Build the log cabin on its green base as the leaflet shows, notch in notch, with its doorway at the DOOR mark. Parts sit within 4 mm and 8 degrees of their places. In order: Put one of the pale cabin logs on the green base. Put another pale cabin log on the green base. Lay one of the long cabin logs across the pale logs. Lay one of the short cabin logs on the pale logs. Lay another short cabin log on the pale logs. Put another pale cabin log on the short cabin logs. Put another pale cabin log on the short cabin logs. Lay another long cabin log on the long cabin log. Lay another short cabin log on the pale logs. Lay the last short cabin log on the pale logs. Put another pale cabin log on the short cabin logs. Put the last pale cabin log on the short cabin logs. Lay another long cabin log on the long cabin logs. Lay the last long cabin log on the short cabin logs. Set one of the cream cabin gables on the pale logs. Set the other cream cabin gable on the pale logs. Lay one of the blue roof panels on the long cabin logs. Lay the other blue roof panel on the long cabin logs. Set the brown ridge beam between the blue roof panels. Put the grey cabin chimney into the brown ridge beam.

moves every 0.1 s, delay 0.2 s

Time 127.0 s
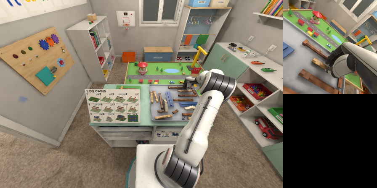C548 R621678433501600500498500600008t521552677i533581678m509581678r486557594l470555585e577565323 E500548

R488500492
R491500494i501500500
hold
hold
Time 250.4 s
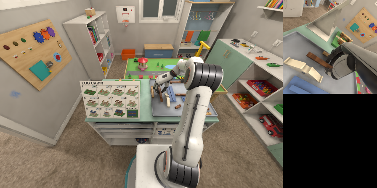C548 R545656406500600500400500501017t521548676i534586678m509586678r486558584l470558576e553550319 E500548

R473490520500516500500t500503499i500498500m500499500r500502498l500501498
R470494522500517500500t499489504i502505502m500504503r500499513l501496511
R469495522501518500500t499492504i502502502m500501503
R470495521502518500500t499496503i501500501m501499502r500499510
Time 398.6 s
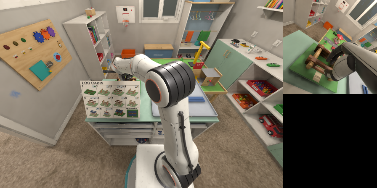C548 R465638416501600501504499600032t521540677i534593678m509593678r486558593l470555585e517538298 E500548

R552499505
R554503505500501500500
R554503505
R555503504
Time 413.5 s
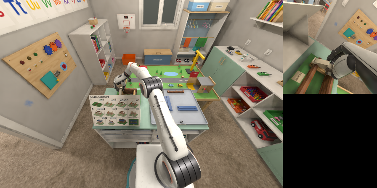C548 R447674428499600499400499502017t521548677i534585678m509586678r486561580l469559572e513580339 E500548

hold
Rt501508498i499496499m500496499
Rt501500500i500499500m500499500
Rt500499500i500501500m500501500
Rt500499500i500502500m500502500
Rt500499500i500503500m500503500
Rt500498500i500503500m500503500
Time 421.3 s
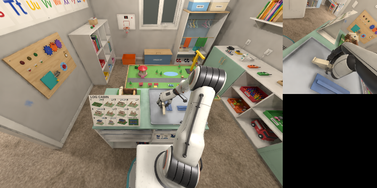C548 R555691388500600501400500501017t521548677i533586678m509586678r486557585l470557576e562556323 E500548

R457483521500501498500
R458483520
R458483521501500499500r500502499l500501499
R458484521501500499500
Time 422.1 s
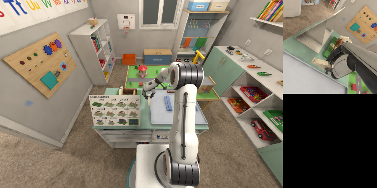C548 R518678407507600499400507502017t521548677i533586678m509586678r486560580l469559572e543555325 E500548

R459484520501500499500
R459483521501500499500
R459484520501500499500
R459486520501500499500
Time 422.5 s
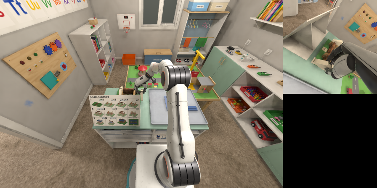C548 R500671417510600499401510502017t521548677i533586678m509586678r485561580l469559572e534558329 E500548

R462490519
R475502513502500500500
R489513506t500517495
R498511501
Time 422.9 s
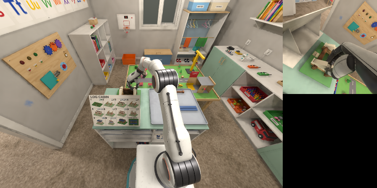C548 R482666426512599499401512502017t521548677i533586678m509586678r485561580l469559572e526565334 E500548

hold
hold
hold
hold
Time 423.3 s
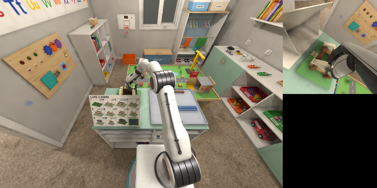C548 R481670427512599500401512502017t521548677i533586678m509586678r485561580l469559572e524568335 E500548

hold
R502498500
R503498500
hold
hold
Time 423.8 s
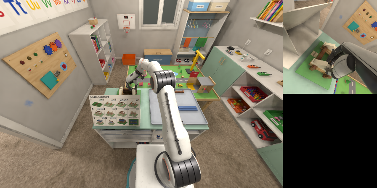C548 R481670427512599500401512502017t521548677i533586678m509586678r485561580l469559572e524568335 E500548

hold
R501498499499501500500
R500497499498501500500
R501500499
R501503498
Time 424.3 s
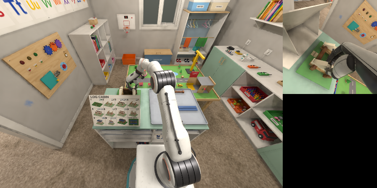C548 R481670427512599500401512503017t521548677i533586678m509586678r485561580l469559572e525568335 E500548

R500503498
R499500499
hold
R500500499500500501500
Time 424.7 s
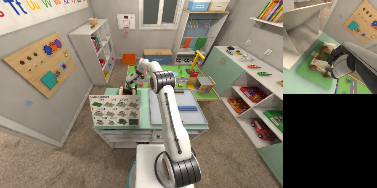C548 R481670427512599498401512503017t521548677i533586678m509586678r485561580l469559572e524569336 E500548

R502501499500500504500
R504501499500500506500
R506501499500501507500
R506501498500501508500
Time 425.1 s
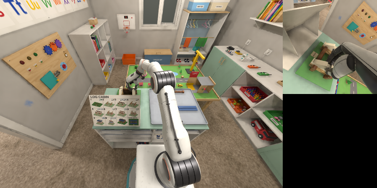C548 R481671427508600498400508503017t521548677i533586678m509586677r485561580l469559572e525569336 E500548

R505501498
hold
R501500499500500500500
hold
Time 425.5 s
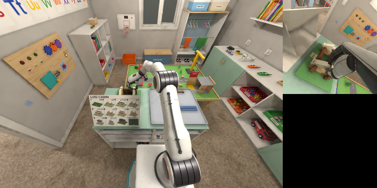C548 R482671427500600499400500504017t520548677i533586678m509586677r485561580l469559572e528569336 E500548

Rt500513496i499494498m500494498
Rt500504499i500498500m500498500
Rt500499500i500501500m500501500
Rt500499500i500501500m500501500
Rt500498500i500502500m500502500
R501500499t500498500i500502500m500502500
Rt500493500i500506500m500506500r500499502l500499502
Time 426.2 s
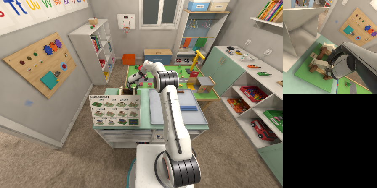C548 R482672427500600499400500504021t520546677i533588678m509588678r485561580l469559572e528569336 E500548

Rt501489500i500511500m500510500r500500505
Rt501485500i500515500m500515500r500498505l501497507
Rt501484500i500516500m500516500r501496506l501499504
Ri500509500m500509500r500497506l501498507
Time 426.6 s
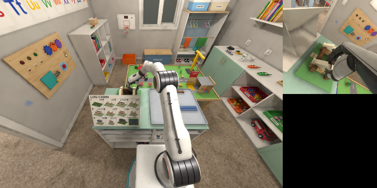C548 R482672427500600499400500504039t521537677i533597678m509597678r486560583l468558574e528569336 E500548

Rt500495500m500504500r500498505l501499506
Rr500500503l501498504
Rr500500503l501500502
hold
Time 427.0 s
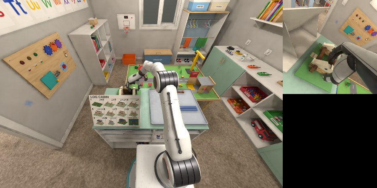C548 R482672427500600499400500504064t521524677i533609678m509609678r486556591l469555583e528569336 E500548

Rr500501502
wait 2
R501497499
R501487499
R504477498500501500500
R517477494500505500500
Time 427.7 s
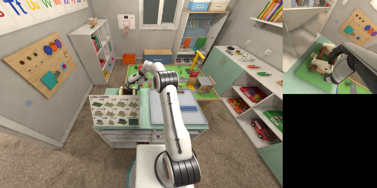C548 R482672427500600499400500504064t521524677i533609678m509609678r486557594l470555584e528569336 E500548

R532484490500510500500
R544495487500514500500
R550504485500516500500
R552508484500516500500
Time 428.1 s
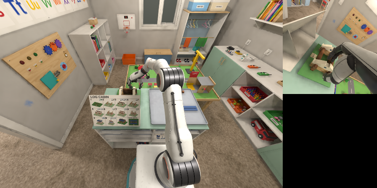C548 R489663425500600499401500512064t521524677i533609678m509610678r486557594l470555584e532561331 E500548

R551508485500516500500
R552509485500516500500
R553510485500516499500
R551509485500516499500
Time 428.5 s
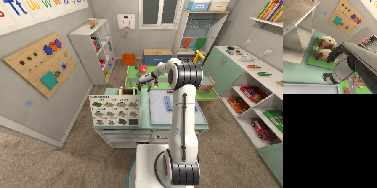C548 R511666419499600499407499536064t521524677i533609678m509610678r486557594l470555584e541551322 E500548

R551509485500516499500
R552509485500517499500
R551509485500516499500
R552509485500516498500
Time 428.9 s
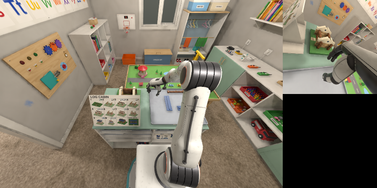C548 R534671412498600500419499559064t521524677i533609678m509610678r486557594l470555584e549546315 E500548

R551509485500516498500
R551509485500516499500
R551509485500516499500
R551509486500516499500
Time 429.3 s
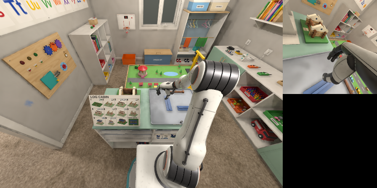C548 R557675406499600501437499578064t521524677i533609678m509610678r486557594l470555584e555543310 E500548

R552509485499517498500
R551509485499516498500
R551510485500516499500
R551510486500516499500
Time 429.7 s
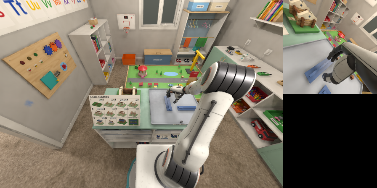C548 R579679399499600500459499591064t521524677i533609678m509610678r486557594l470555584e562543306 E500548

R552509486500517498500
R550508487500516498500
R548510486500515498500
R537512490500512498500
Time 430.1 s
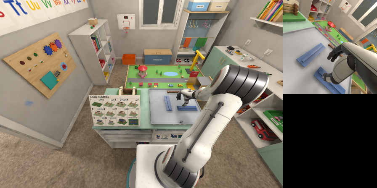C548 R599684393499600500479499598064t521524677i533609678m509610678r486557594l470555584e570545304 E500548

R523513494500507498500
R510508498500503498500
R502502500
R499499501500500499500
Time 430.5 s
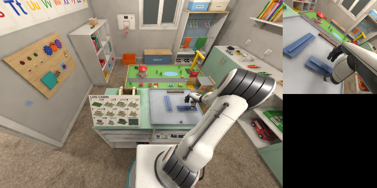C548 R618689388499600500500500600064t521524677i533609678m509610678r486557594l470555584e576548304 E500548

hold
R499499500
hold
hold
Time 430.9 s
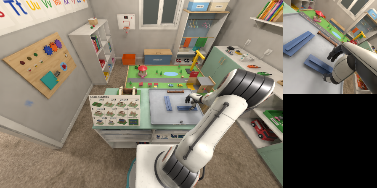C548 R620690388500600500502500600064t521524677i533609678m509610678r486557594l470555584e577549305 E500548

R498499500
R497499500
hold
hold
R500506499
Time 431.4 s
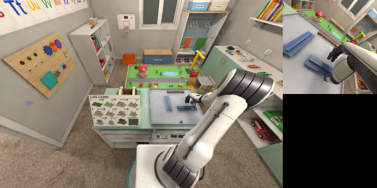C548 R619690388501600500502500600064t521524677i533609678m509610678r486557594l470555584e577548305 E500548

R500513499
R499516499
R499515499
R499514499
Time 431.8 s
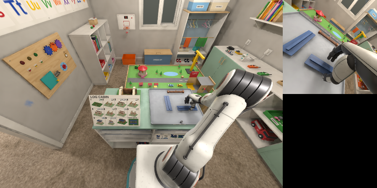C548 R619694388501600500502500600064t521524677i533609678m509610678r486557594l470555584e578550306 E500548

R500512499
R500506499
hold
hold
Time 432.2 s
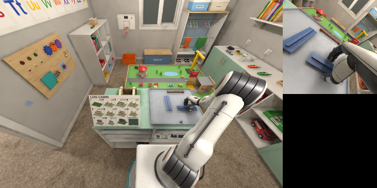C548 R619700388500600500502500600064t521524677i533609678m509610678r486557594l470555584e580554309 E500548

Rt500504500i500497500m500497500
Rt500506500i500495500m500495500
Rm500495500
Rt500506500i500495500m500495500
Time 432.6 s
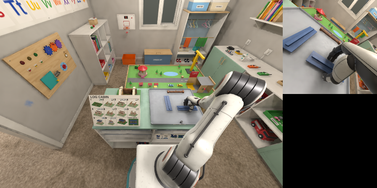C548 R619700388501600500502500600061t521525677i533607678m509608678r486557594l470555584e580554309 E500548

Ri500495500m500495500
Rt500501500i500495500m500495500
Rt501507498i500499499m500498499r500500499
Rt501513497i500497499m500497498r500500496l500501497
Rt501518497i499495499m500495498l501500496
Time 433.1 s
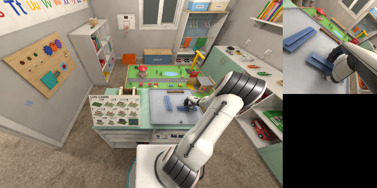C548 R619700388501600500502500600053t521528677i533602678m509602678r486557594l470555584e580554309 E500548

Ri499493499m500493498r500500496l501501496
R499497499i499492499r500500496l501501496
R498488500r500500496
R496478503r500501496l500501497
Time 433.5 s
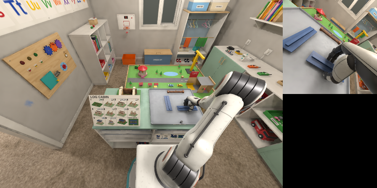C548 R619700388501600500502500600051t521530676i533602678m509603678r486557589l470556580e580554309 E500548

R485474510499500500500r500501496l500501497
R472476518497500500500
R464479525496500500500r499501496l500501497
R461481527496500500500
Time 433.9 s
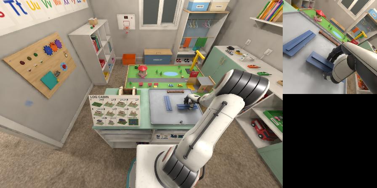C548 R616693390500600500502500600051t521530677i533602678m509603678r486558584l470558576e576550307 E500548

R460483527496500500500
R460483528496500500500r500502499l500501499
R463484526495500500500
R466485523494500501500
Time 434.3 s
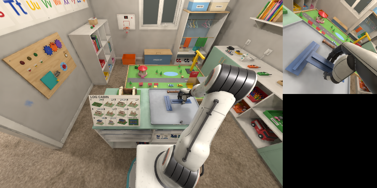C548 R600685401501600493502507600051t521530677i533602678m509603678r486558580l469559573e566546309 E500548

R465485524493500501500r499502499
R462484527492501500500
R461483528490501500500
R460482529488500500500
